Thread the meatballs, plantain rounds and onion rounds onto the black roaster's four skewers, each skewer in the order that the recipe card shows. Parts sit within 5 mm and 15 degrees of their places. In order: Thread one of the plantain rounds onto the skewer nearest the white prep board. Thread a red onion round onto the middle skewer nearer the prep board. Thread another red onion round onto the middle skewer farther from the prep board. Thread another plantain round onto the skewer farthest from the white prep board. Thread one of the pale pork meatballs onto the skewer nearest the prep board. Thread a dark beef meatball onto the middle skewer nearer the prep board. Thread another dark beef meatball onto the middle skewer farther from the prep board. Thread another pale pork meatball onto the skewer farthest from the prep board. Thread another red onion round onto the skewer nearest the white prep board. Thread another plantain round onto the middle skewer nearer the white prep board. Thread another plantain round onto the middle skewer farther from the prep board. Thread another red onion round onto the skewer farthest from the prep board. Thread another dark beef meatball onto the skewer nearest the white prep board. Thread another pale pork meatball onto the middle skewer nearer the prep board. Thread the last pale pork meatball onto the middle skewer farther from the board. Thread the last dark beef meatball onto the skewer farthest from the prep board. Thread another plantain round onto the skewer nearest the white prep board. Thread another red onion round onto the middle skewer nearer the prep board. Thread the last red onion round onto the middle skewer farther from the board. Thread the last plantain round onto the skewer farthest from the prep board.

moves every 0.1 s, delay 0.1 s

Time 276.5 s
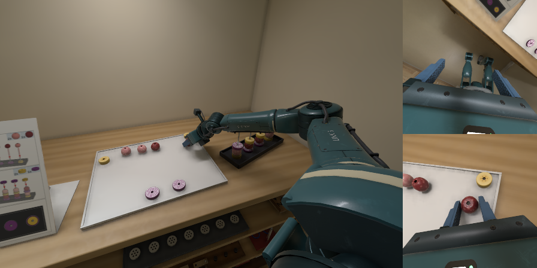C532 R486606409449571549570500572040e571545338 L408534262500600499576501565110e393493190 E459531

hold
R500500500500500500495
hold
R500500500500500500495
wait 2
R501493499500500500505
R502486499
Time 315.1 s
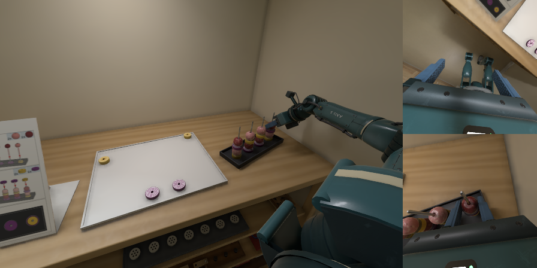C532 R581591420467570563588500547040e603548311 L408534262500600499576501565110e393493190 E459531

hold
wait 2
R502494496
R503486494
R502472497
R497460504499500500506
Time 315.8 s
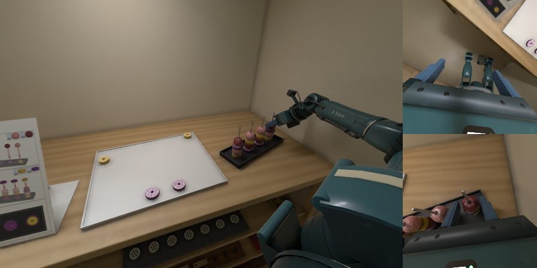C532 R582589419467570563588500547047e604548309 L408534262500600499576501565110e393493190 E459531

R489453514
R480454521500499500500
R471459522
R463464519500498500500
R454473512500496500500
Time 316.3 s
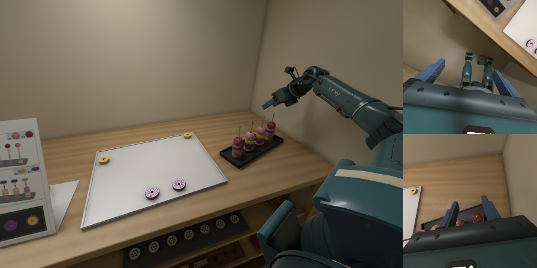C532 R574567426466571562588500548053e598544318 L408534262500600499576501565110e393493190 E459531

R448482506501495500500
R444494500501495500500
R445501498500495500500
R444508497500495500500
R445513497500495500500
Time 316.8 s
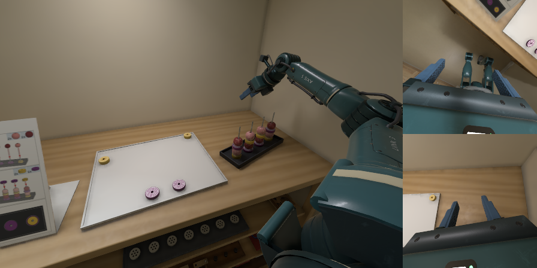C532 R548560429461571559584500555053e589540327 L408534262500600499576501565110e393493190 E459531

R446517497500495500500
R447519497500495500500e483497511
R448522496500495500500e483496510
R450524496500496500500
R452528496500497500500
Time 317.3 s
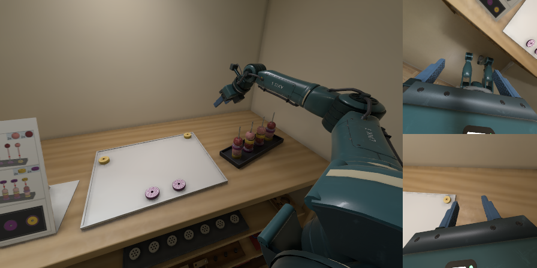C532 R520568428456571556579500562053e581538332 L408534262500600499576501565110e394493190 E459531

R453531496500497501500
R456534496
R458535497500498500500
R461535497
R463532498
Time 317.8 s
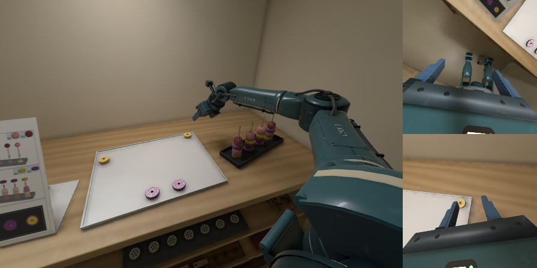C532 R496584426454571553576500565053e569540339 L408534262500600499576501565110e394493190 E459531

R472523499
R481514499
R492506500
hold
hold
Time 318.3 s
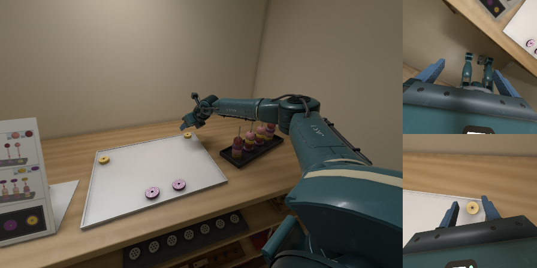C532 R483595425454571553576500565053e559543342 L408534262500600499576501565110e394493190 E459531

hold
R500504500
R500510501
R500519501
R500524501
R499522500
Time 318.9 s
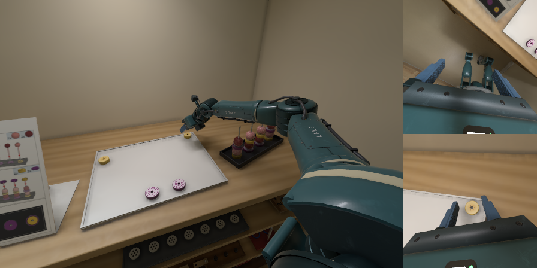C532 R483599426454571553576500565053e558545342 L408534262500600499576501565110e394493190 E459531

R499515500
R500507500
R501503500
R500501500
R500501500500500500492
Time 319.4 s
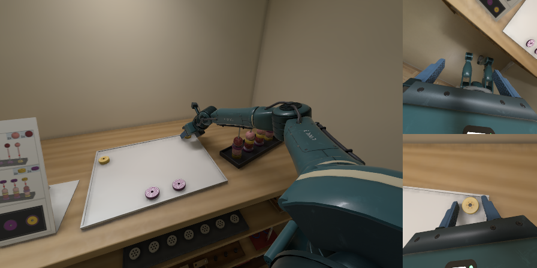C532 R483606426454571553576500565052e557547343 L408534262500600499576501565110e394493190 E459531

hold
R500501499500500500492
R500500500500500500492
R500499500500500500492
hold
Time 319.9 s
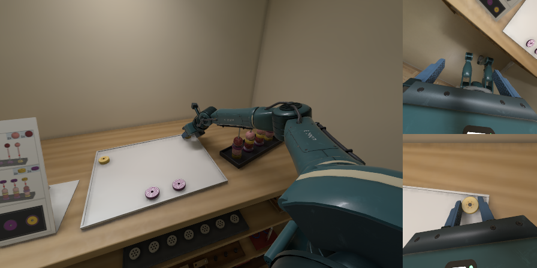C532 R483606426454571553576500565037e557548343 L408534262500600499576501565110e394493190 E459531

R500500500500500500492
R500500500e499495500
R500500500500500500492e499495500
Re501499499
hold
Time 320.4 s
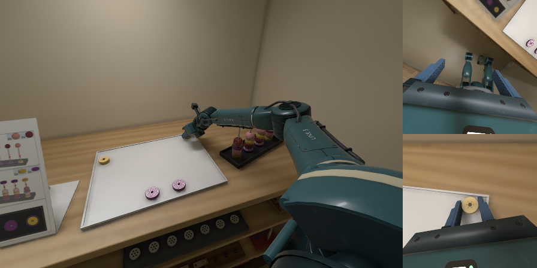C532 R483607426454571553576500565036e556547343 L408534262500600499576501565110e393493190 E459531

hold
R501492500
R503483498
R511472492
R520465484
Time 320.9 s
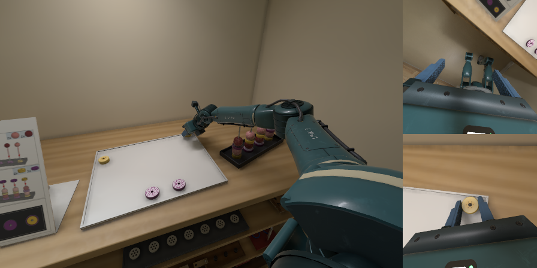C532 R484603426454571553576500565036e558545342 L408533262500600499576501565110e394493190 E459531

R530463477
R536467472
R539470470
R540471469
R540473469499501501500
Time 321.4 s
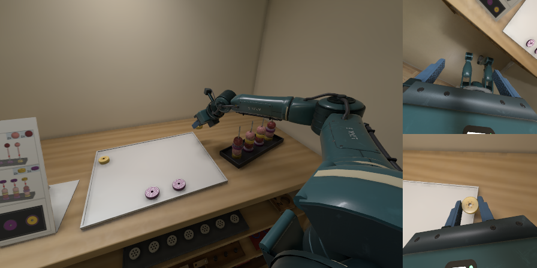C532 R499586414454571554576500565036e579541334 L408534262500600499576501565110e394493190 E459531

R540474469
R540473469
R540472469
R541476469
R542481468e526516463
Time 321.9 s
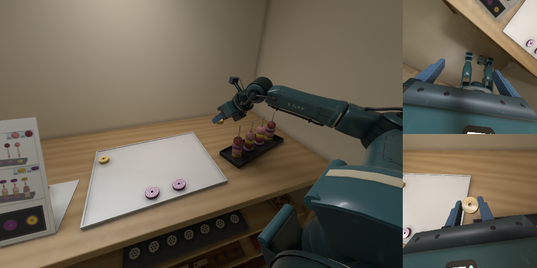C532 R519571398454570554577500564036e599544317 L408533262500600499576501565110e394493190 E459531

R542491468500500500500e524519460
R539501470e521519459
R530506477e514514468
R520504485e508511479
R509502493e504503490
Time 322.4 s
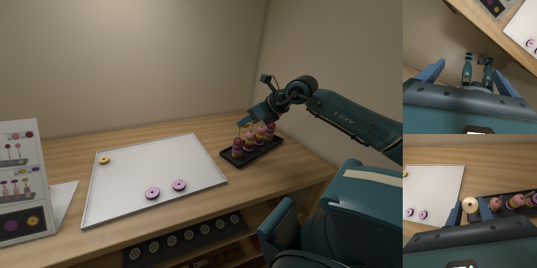C532 R540568382454570555577500564036e610553298 L408534262500600499576501565110e393493190 E459531

R503500497e501501497
hold
hold
R496501506
R492502512
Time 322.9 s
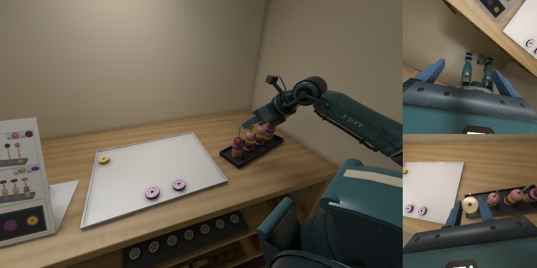C532 R542568380454570554577500564036e611554295 L408534262500600499576501565110e394493190 E459531

R488503516
R487503516
R491504512
R496505506
R499507502
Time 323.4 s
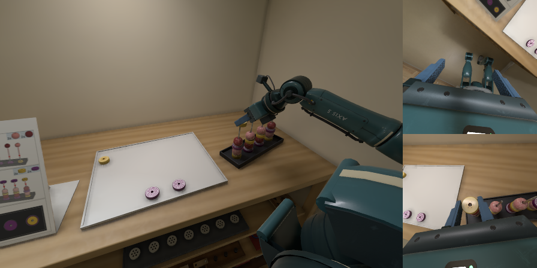C532 R537569387454571554577500564036e609551302 L408534262500600499576501565110e394493190 E459531

R499510500
R500514499
R500517500
R500520500
R500521500
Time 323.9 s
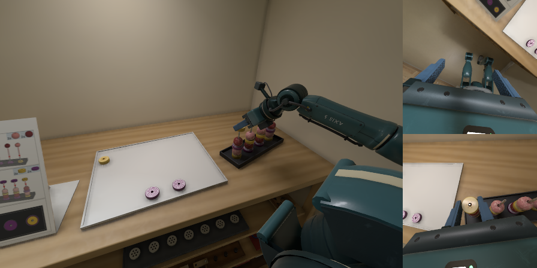C532 R536575388454570554577500564036e609551301 L408534262500600499576501565110e394493190 E459531

R501518499e501503497
R501512499e500505498
R500506500e500503499
R499504500500500500511
R500502500
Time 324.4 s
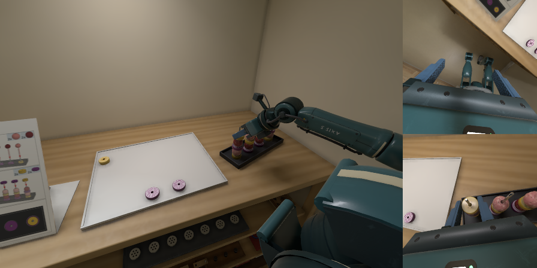C532 R537584387454570554577500564036e609552300 L408534262500600499576501565110e393493190 E459531

hold
hold
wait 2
R503494496
R505487490
R503476480
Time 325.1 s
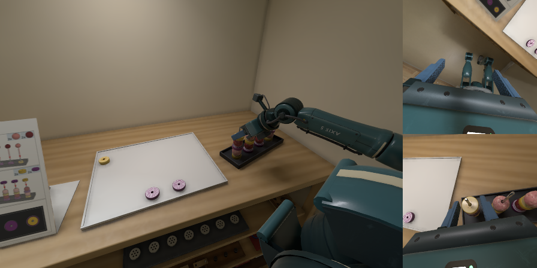C532 R537583387454570554577500564047e610552299 L408534262500600499576501565110e393493190 E459531

R496467472500501500511
R483465469499503500500
R468469472499505500500
R455478480499507499500e486489533
R448486486500510499500
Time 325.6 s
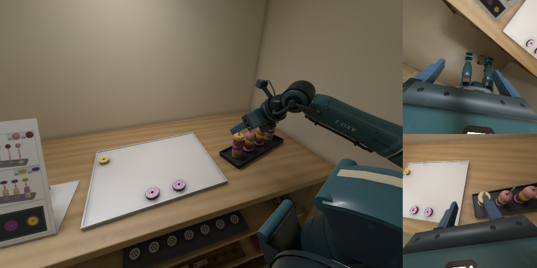C532 R531568374457571556579500561058e610552298 L408534262500600499576501565110e393493190 E459531

R446495490500512500500
R446501490500514500500
R447508488500514500500
R449513483500514500500
R453518478500514501500e442482542
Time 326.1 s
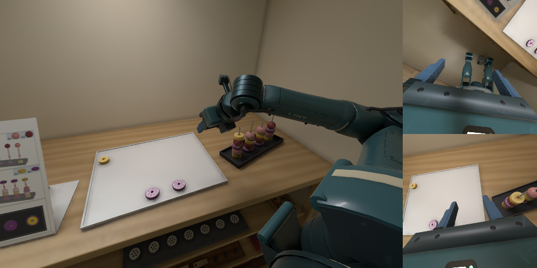C532 R504565368470571564590499543058e593541323 L408534262500600499576501565110e393493190 E459531

R457521473500512501500
R460524470500510500500
R462529469499509500500
R464533471500507500500
R465535473500504500500e441509512
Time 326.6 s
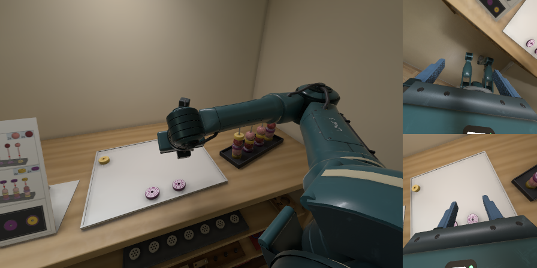C532 R481577355484571569597500523058e561536341 L408534262500600499576501565110e394493190 E459531

R466535475500502500500e444511506
R467534478
R474525484
R482513491
R491506495
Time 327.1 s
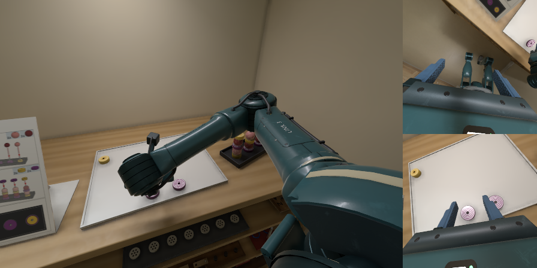C532 R464593343487571570598499519058e534541344 L408533262500600499576501565110e394493190 E459531

hold
hold
hold
hold
R499504499
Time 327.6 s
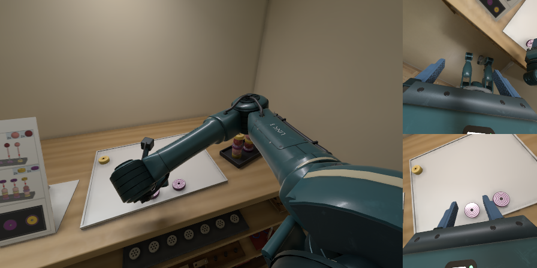C532 R462595342487571570598500519058e530543344 L408533262500600499576501565110e394493190 E459531

R499510498
R499518497
R499523498
R499521499
R500515500
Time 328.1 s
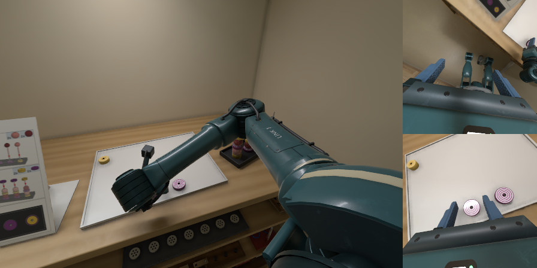C532 R461601341487571570598500519058e529546344 L408533262500600499576501565110e394493190 E459531

R500508499
R500503499
R500501500
hold
R500500500500500500492
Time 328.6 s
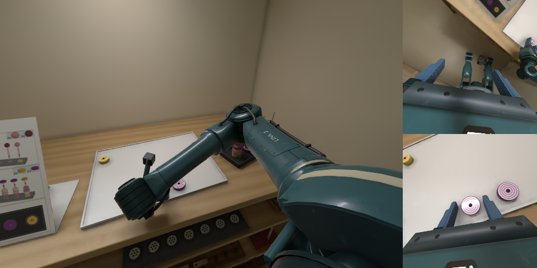C532 R461606341487571570598500519058e528549344 L408533262500600499576501565110e394493190 E459531

R500500500
R500500500500500501492
R500500500500500500492
R500500500500500500492
R500501500500500500492
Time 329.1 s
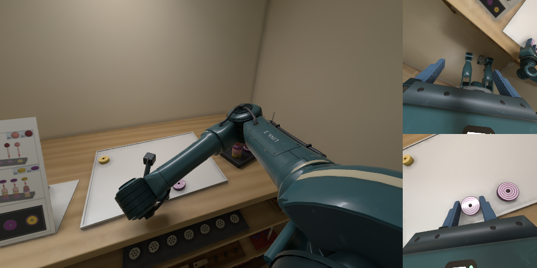C532 R461606341487571570598500519043e528549344 L408533262500600499576501565110e394493190 E459531

hold
R500501500500500500492
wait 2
R501493501e500492500
R504485503
R512474510
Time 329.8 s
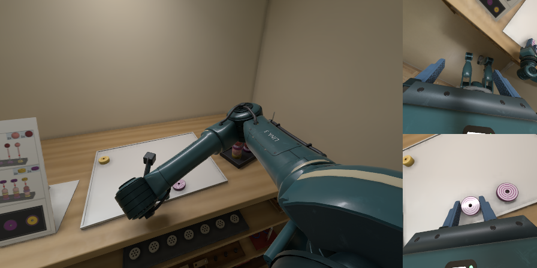C532 R461605341486570570598500519042e529548344 L408534262500600499576501565110e394493190 E459531

R523469517
R532469525499499500500
R538474529499497499500
R539477530500495500500
R540478530500494500500
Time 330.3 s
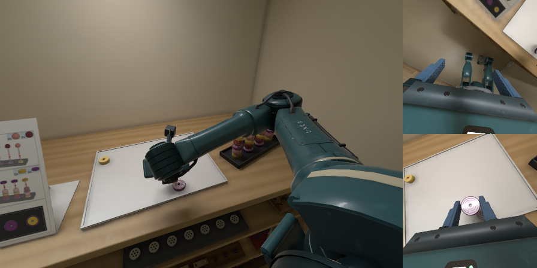C532 R476591352485571568598500522042e549541344 L408534262500600499576501565110e393493190 E459531

R541479529500493500500
R542480528501492500500
R545480525501490500500
R546480523500490500500
R547482520500490501500
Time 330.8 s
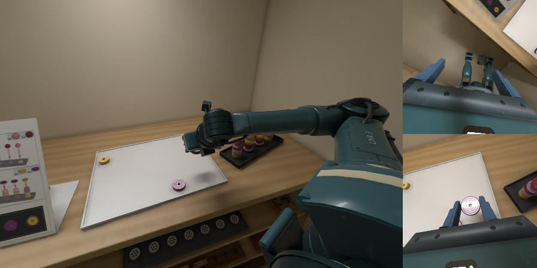C532 R499580366475571566593500536042e584541331 L408534262500600499576501565110e393493190 E459531

R547483519501491500500
R549483518501491500500e537518453
R550483517500491500500e528519458
R550485517500492500500e520517464
R550487519500493499500e515512470
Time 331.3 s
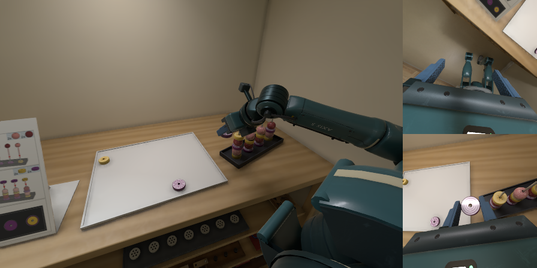C532 R524570375463571561586501551042e606548307 L408534262500600499576501565110e393493190 E459531

R550491521501494499500e509510478
R550496523501495499500
R549501525
R543502525500499500500
R532503520
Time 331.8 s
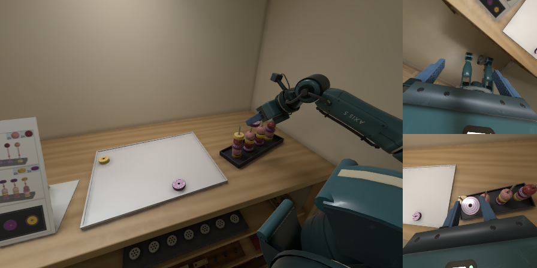C532 R550567386459571557581500558042e611553295 L408533262500600499576501565110e394493190 E459531

R520501513e499504501
R509500506
R503500502
hold
hold
R495501506
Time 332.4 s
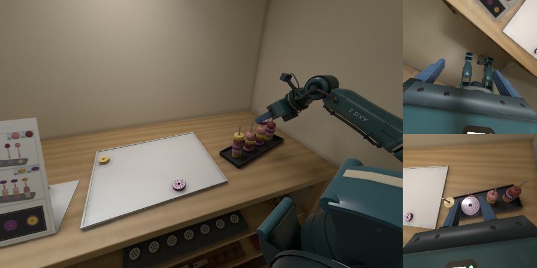C532 R557568391459571557581500558042e611554295 L408534262500600499576501565110e394493190 E459531

R490501512
R486502517
R486502518
R490503513
R495504507
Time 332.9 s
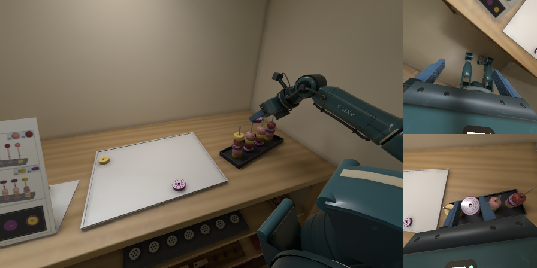C532 R552569397458571557581500558042e609551301 L408534262500600499576501565110e394493190 E459531

R499507502
R499510500
R500515500
R500517500
R500520500
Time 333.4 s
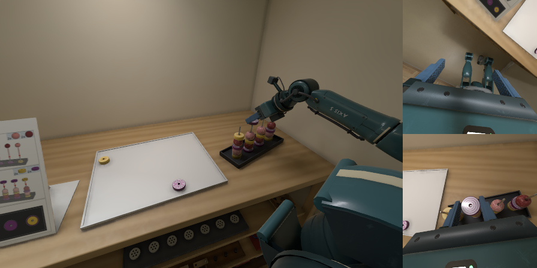C532 R551573399459571557581500558042e608550302 L408534262500600499576501565110e393493190 E459531

R500521499
R501517499e501504497
R501512500
R500507500
R500504500500500500511
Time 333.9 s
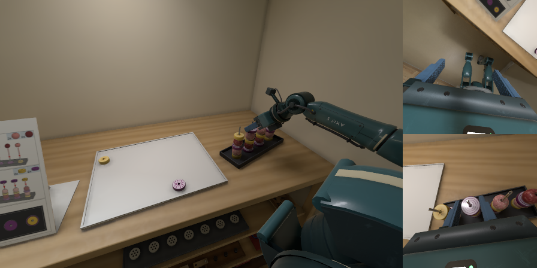C532 R551582398459571557581500558042e609551301 L408534262500600499576501565110e393493190 E459531

hold
R500500500
hold
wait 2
R502495496
R504489491
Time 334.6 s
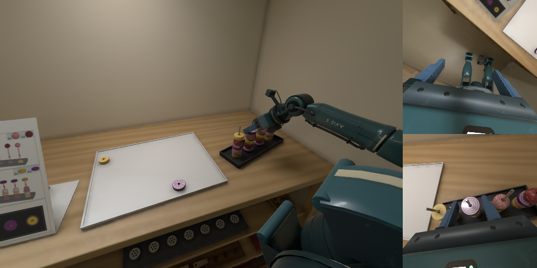C532 R551583399459571557581500558053e609551301 L408534262500600499576501565110e394493190 E459531

R503479482
R498470474500499500505
R488466468500497500500
R478467466500495500500e500504497
R468472466499491500500
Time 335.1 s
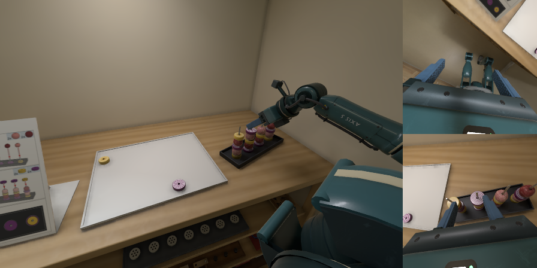C532 R550572388458570557580500560058e611552295 L408534262500600499576501565110e393493190 E459531

R463477467499487500500
R460485469500484500500
R459492472500482500500
R460500475500481500500e494499513
R461506477500482500500
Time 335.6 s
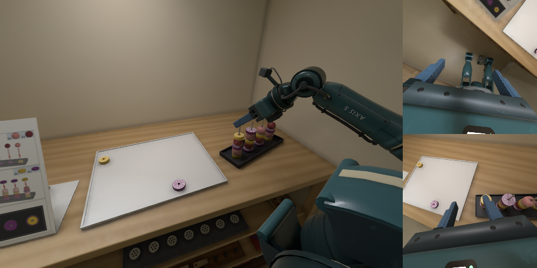C532 R532562372446571546565500576058e610552298 L408534262500600499576501565110e393493190 E459531

R461511479500482501500
R461516479499482500500
R459520479499481500500
R458524478500482500500
R460528480500485501500
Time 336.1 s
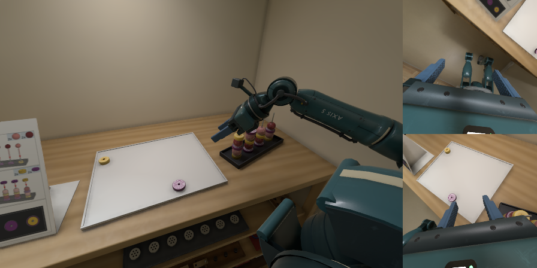C532 R511568361435571525536500593058e606549306 L408534262500600499576501565110e393493190 E459531

R462532481500488501500
R463536481500491500500
R466537483500494500500
R468536484500497500500
R471532486
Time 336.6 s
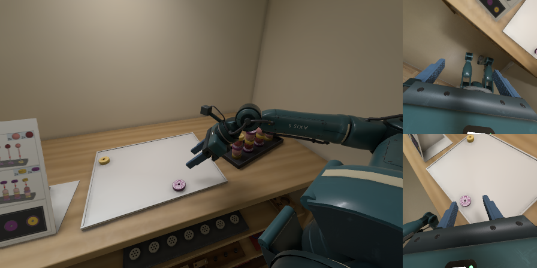C532 R490585351431571512517500599058e599545318 L408534262500600499576501565110e393493190 E459531

R476523489
R484512494
R492504497
R498501499
hold
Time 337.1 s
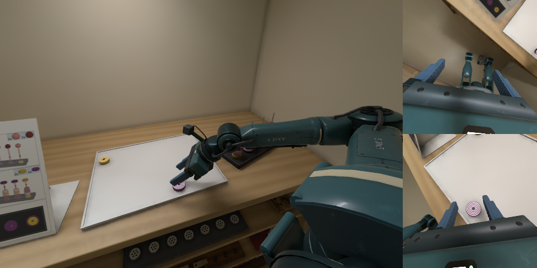C532 R480596347430571511516500599058e590544326 L408534262500600499576501565110e393493190 E459531

hold
hold
R501505501
R501511502
R501519502
R501523501
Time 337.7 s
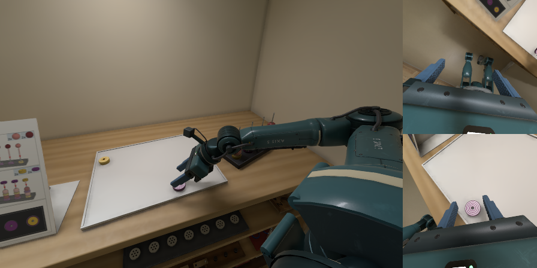C532 R480599347430571511516500599058e590544326 L408534262500600499576501565110e393493190 E459531

R501521500
R500515500
R500508500
R500504500
hold
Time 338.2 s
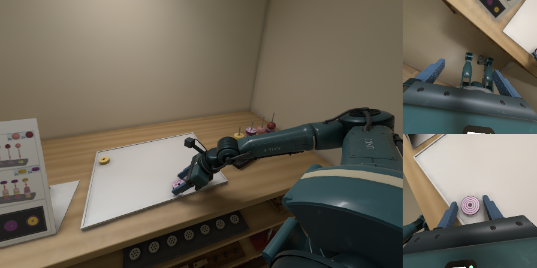C532 R480607348430571511516500599058e589545327 L408534262500600499576501565110e393493190 E459531

hold
hold
R500500500500500500492
hold
hold
R500500500500500500492
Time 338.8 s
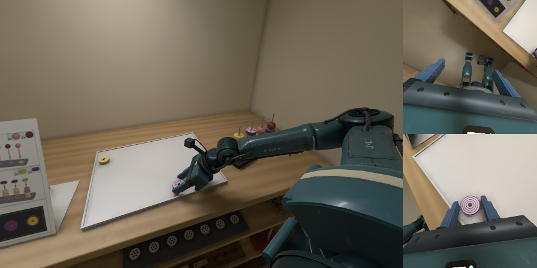C532 R480607348430571511516500599050e589545327 L408534262500600499576501565110e393493190 E459531

hold
R500500500500500500492
hold
R500500500500500500492
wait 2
R501493500
